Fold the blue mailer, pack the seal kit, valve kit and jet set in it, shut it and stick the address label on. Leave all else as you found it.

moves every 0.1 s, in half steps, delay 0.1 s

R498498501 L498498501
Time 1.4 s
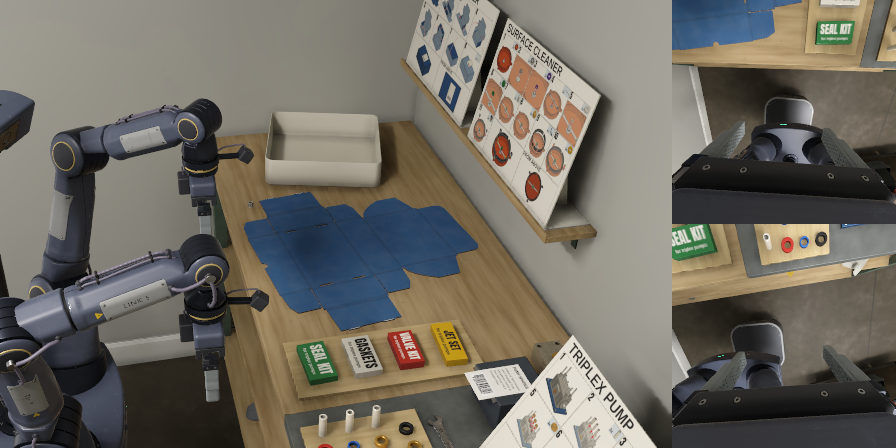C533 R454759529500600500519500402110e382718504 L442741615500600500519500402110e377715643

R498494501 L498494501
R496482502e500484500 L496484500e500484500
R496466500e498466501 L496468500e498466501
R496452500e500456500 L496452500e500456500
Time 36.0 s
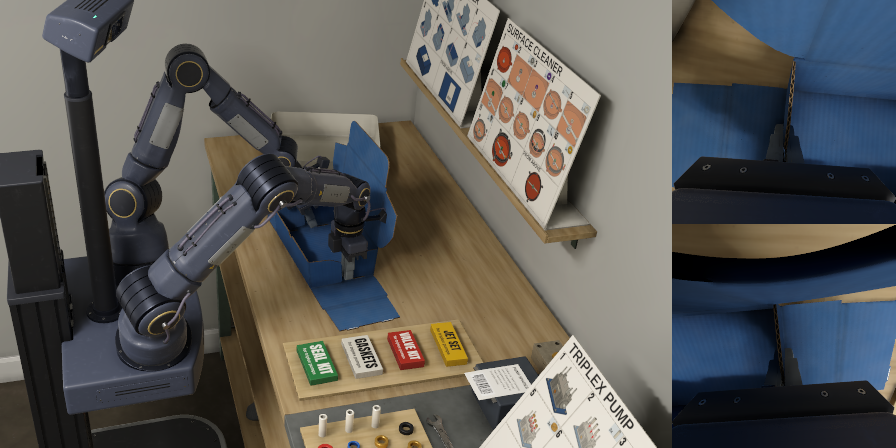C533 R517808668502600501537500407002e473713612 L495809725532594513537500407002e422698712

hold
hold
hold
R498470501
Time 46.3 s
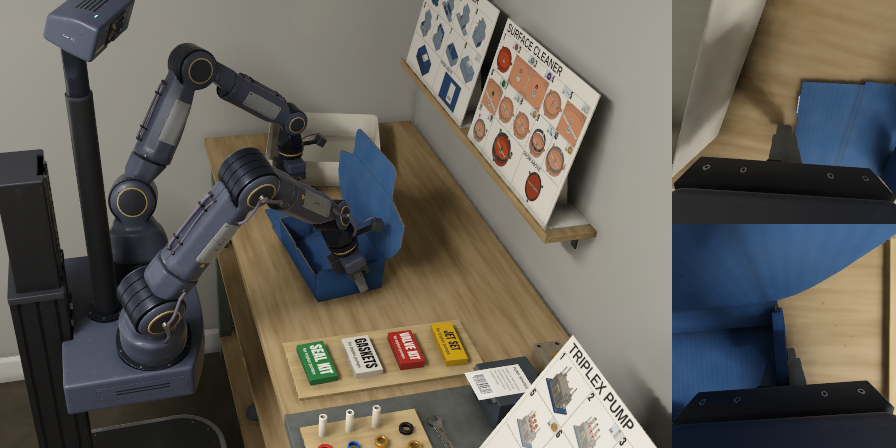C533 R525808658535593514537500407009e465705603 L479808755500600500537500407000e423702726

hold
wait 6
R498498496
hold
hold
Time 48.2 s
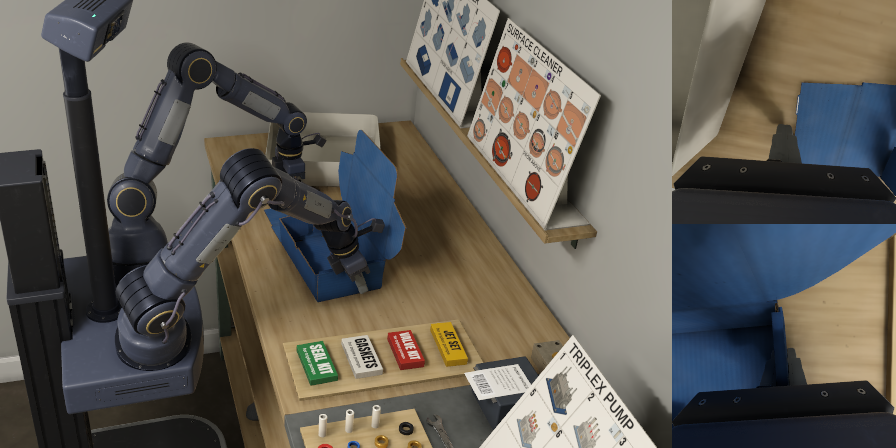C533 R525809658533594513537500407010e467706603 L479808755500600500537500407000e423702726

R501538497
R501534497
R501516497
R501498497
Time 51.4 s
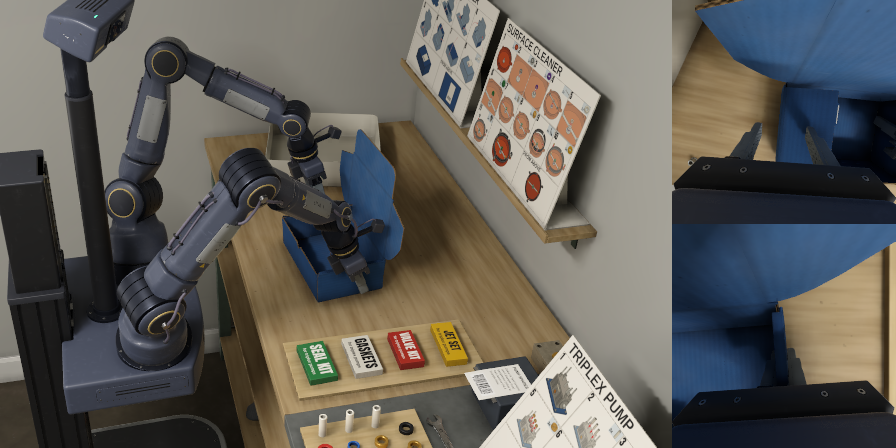C533 R525808658534593513536500407009e466705603 L499784712528595511537500407076e412694711

L507540501
L508542503500500496500
L507546505
L504546512
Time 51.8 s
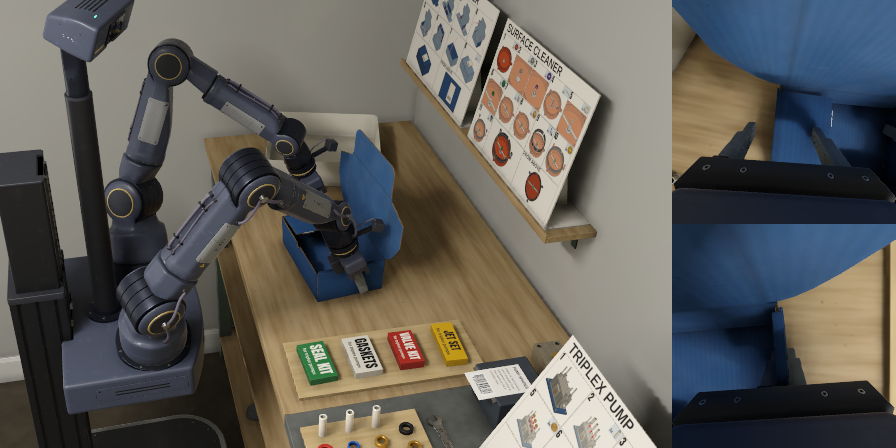C533 R525808658534593513536500407009e466705603 L501791711535593513536499407080e415694710

L502546517
L501548520503500501460
L502546513
L504538504500500500460
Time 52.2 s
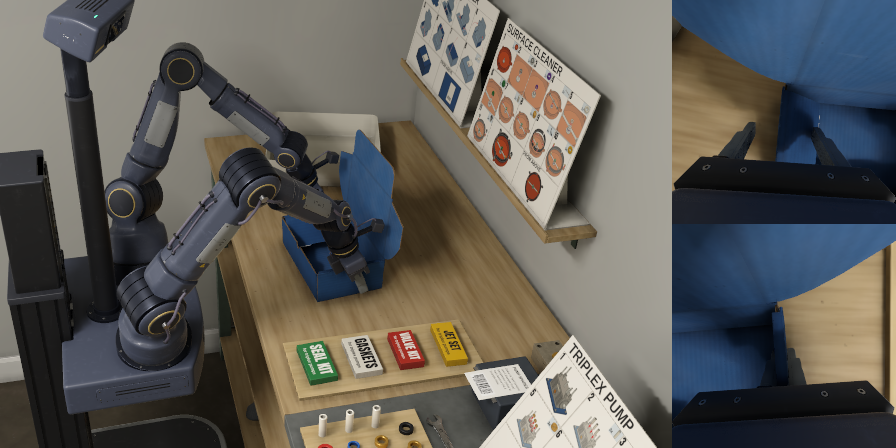C533 R525808658534593513536500407009e466705603 L502802715535593513536500407080e423697710

L503526501
L498518501
L498510501503500501460
L498502501503500501460
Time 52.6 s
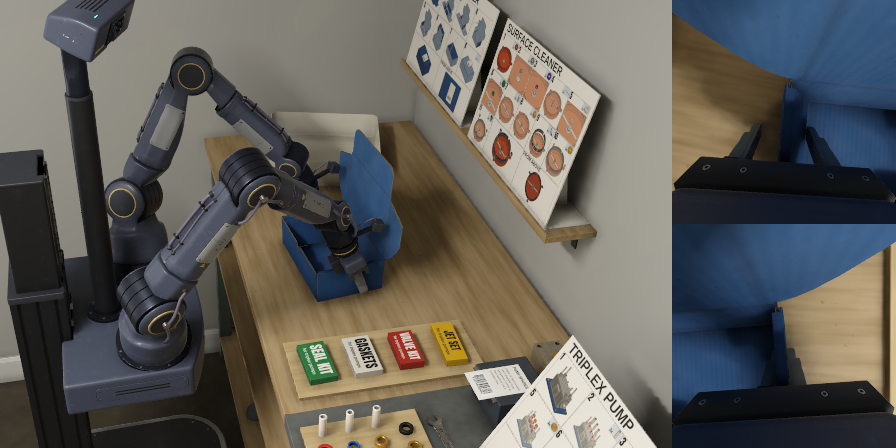C533 R525808658534593513536500407009e466705603 L503807715535593513536499407050e426698709

L497500504502498499460
L497500504500498500460
hold
L496502506
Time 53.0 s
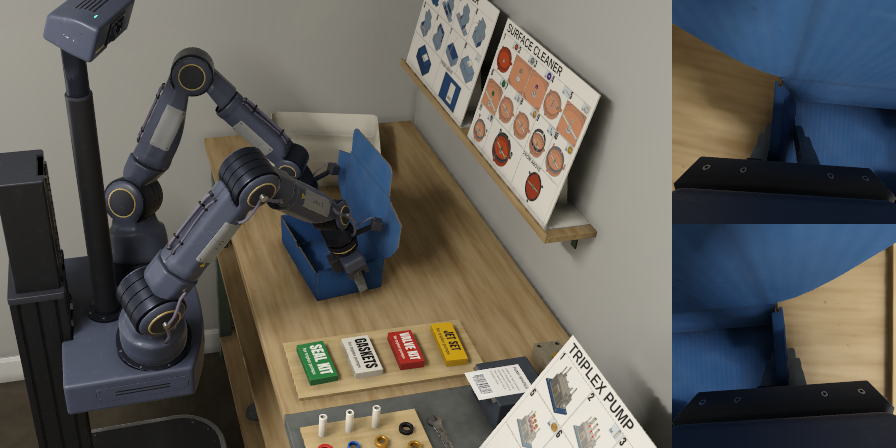C533 R525808658533593513536500407009e466705603 L503807714535593512537498407016e425698709

hold
hold
hold
R497492499502498495521 L499508498500500500507
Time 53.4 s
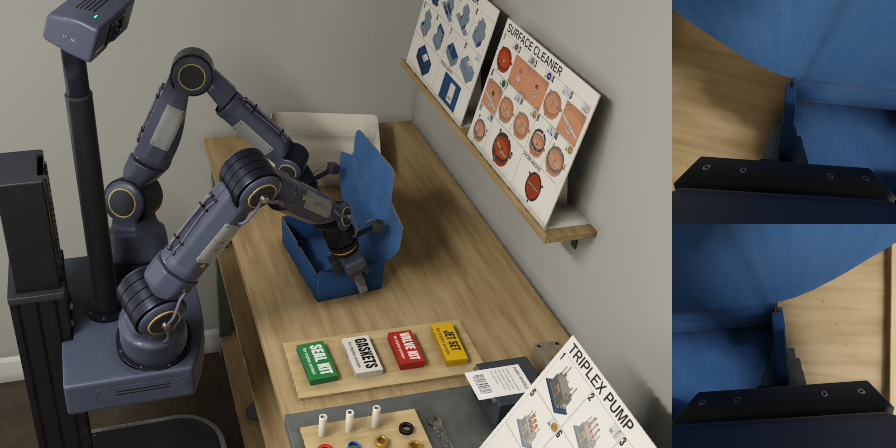C533 R525809658533593513536500407009e466705603 L503807715535593513537500407009e425698709

R497488499 L499514498
L500526500
R496484500 L498536501500498500507
R479446490 L498540501
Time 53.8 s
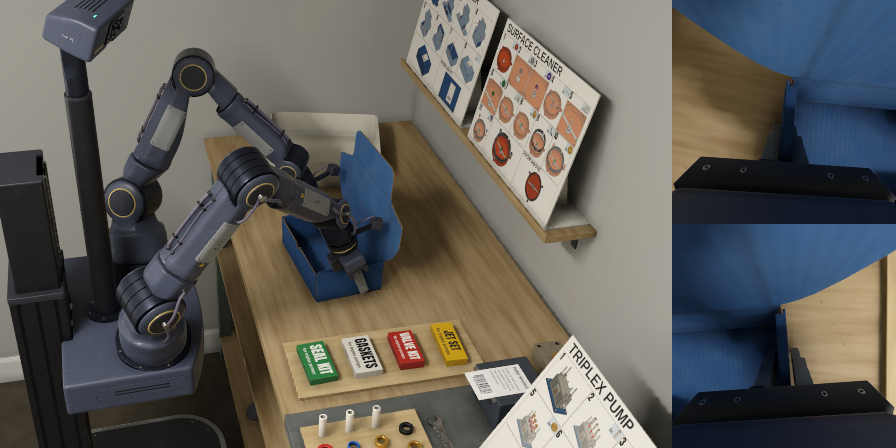C533 R524806658535593513537500407030e464704603 L503809715534593513536500407010e427699709

R463404485500498500540 L498542501
R448394477497492504540 L501542502
R440408470495484507540
R430440454488468513500
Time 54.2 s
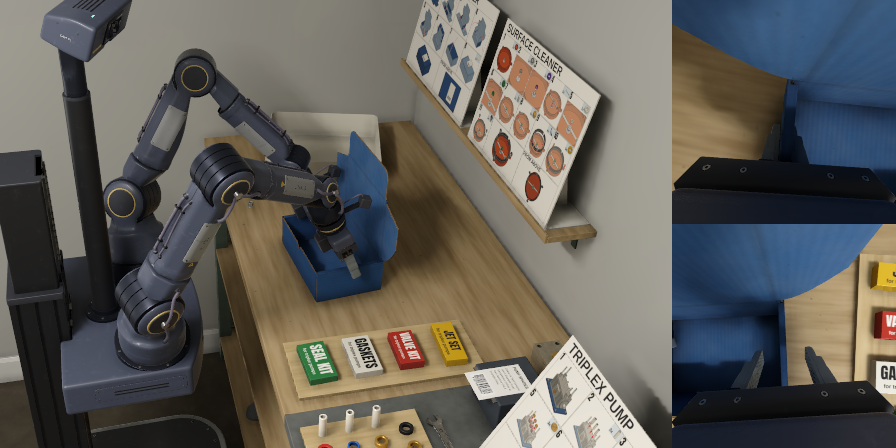C533 R516789654533593514540499408065e455698594 L502809715533594512536499407010e428699710

R421472441483454520500 L501536502
R417490432479444524500 L501518502
R412496427477438525500 L501500502
R415500424477436525500 L503496501
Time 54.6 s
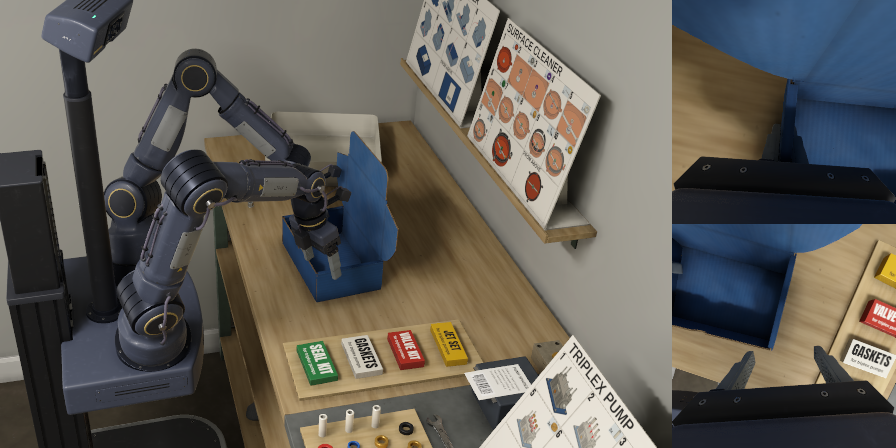C533 R497783639514599509573496432084e441695579 L502809715532594512536500407010e427699710

R428502418479436521500 L503496501
R463510404483434515500
R498518394489432510500
R525526385496430504500
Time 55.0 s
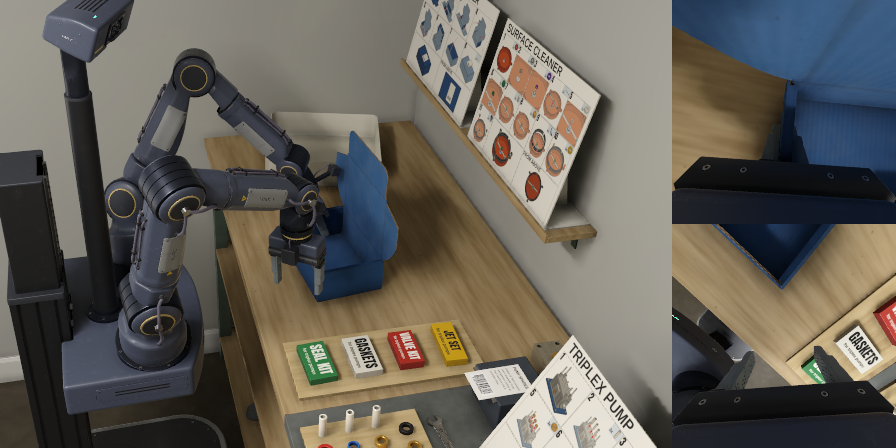C533 R489785619501600501597499474084e434694573 L502809715534593513537500407010e427699709

R537528386498432501500
R544528382498430501500
R542526392500434500500 L500500500
R527516428499458498500
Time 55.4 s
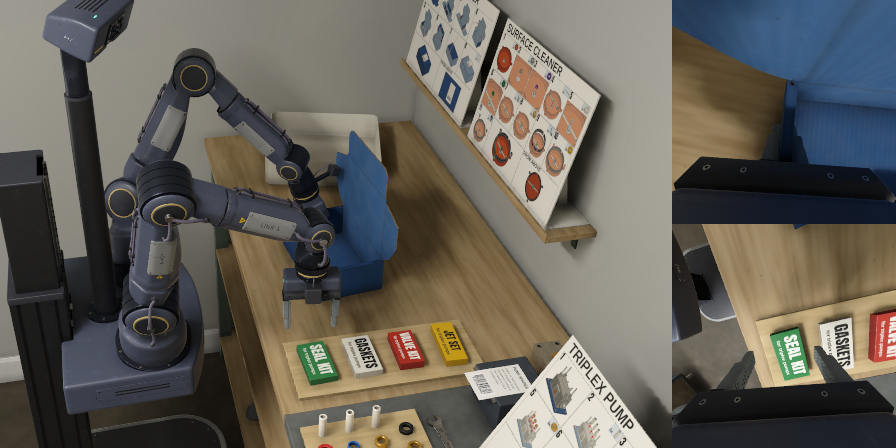C533 R498791595499600501597500523084e434695571 L502809715533593513536500407009e427699709

R508504476
R499498498497496499500
hold
R498500501500500500500
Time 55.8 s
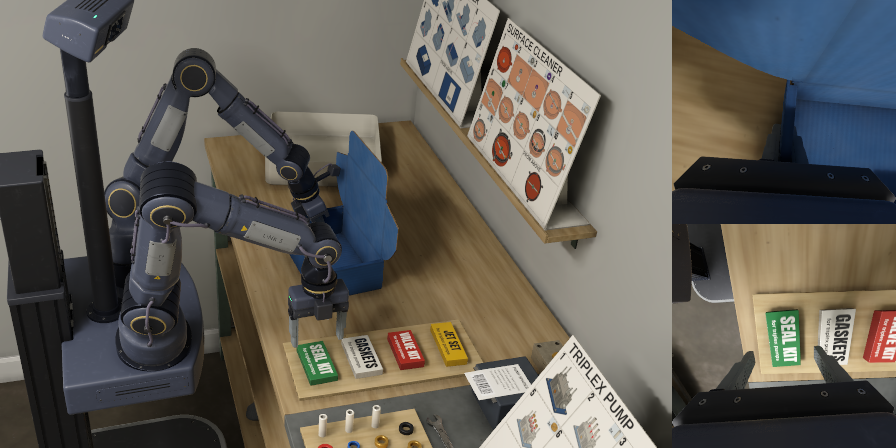C533 R499792592500600500595500530084e434695571 L502809715533593513537500407009e427699709

hold
R496504502 L500500500503500496521
R498532501 L500496500
R500562500500502500500 L500492500
